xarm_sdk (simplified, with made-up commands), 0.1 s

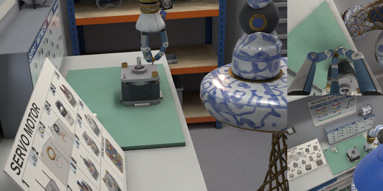R 359 -141 90, 0 0 -100, -46 89 0, 12, tips 0 -11 146, 14 7 147, -14 7 147. Base. Camera 451 1180 583, -4 -90 -43, -100 7 -5
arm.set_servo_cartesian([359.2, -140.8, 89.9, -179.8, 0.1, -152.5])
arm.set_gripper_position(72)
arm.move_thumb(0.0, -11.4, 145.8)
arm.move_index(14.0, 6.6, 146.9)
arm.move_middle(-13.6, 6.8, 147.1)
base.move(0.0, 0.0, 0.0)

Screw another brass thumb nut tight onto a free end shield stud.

arm.set_servo_cartesian([365.6, -128.8, 142.7, -179.8, 0.1, -142.5])
arm.set_gripper_position(0)
arm.move_thumb(0.0, -4.9, 142.6)
arm.move_index(1.9, 1.5, 140.9)
arm.move_middle(-0.9, 1.7, 141.2)
